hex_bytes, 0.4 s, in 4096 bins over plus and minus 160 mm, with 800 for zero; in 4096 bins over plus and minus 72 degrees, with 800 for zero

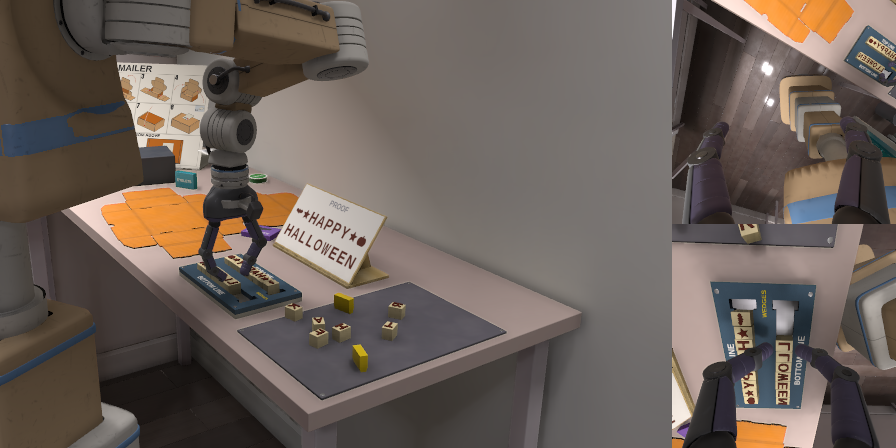R -164 469 1142, 0 100 0, -83 0 -56, 25, tips 0 -21 145, 0 21 146. L -519 147 1274, 0 100 0, 90 0 -44, 126, tips 0 75 146, 0 -74 147. Base. Camera 515, 0 32 95, 100 -1 0

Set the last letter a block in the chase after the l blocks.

BBD70978C8027FD92CC658007EE80780080B80D802800800800800800000800800800800800800800800800
